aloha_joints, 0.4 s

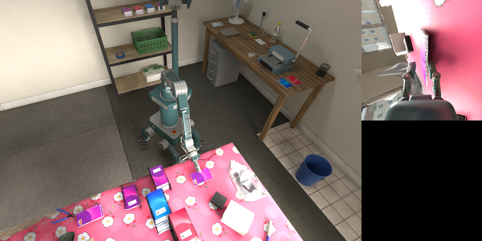R joints 31 59 92 -13 -38 -83, 648 -348 782, 84 -35 -41, -38 16 -91, 25. Base. Camera 980 -877 1990, -45 48 -76, 72 69 1
[0.545, 1.036, 1.608, -0.232, -0.661, -1.442, 0.36, 0.000, 0.000, 0.000]

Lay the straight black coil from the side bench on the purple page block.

[0.543, 1.021, 1.584, -0.262, -0.556, -1.407, 0.43, 0.000, 0.000, 0.000]
